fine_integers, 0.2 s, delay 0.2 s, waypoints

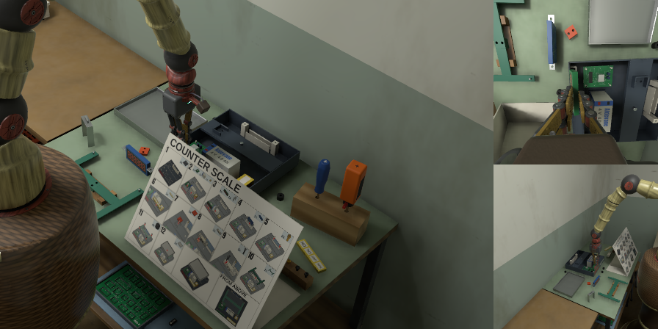R 515 -181 117, 0 -4 -100, 94 -35 1, 11. Base. Camera -845 -790 1367, 72 22 -66, 36 -93 8
51540,-18080,11748,25511,17772,-391,1122,0,0,0

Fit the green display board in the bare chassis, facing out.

51164,-17751,10010,25514,17778,-586,625,73,72,3
